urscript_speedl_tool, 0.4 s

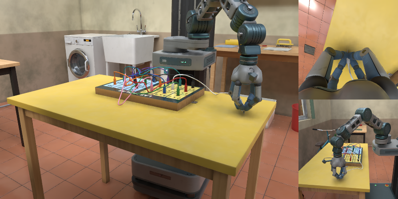R 348 320 899, 1 100 0, -58 0 81, 11, tips 0 -12 153, 9 0 152, 0 18 156, -17 0 156. Base. Camera 349, 0 31 95, 100 1 0

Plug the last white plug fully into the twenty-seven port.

speedl(in_tool([-0.001, 0.000, -0.034, 0.00, 0.00, 0.00]), a=5)
rq_move(255)
set_thumb([0.000, 0.002, -0.001])
set_index([-0.006, 0.000, -0.002])
set_middle([0.000, 0.004, 0.002])
set_ring([-0.002, 0.000, 0.003])
set_base([0.000, 0.000, 0.000])
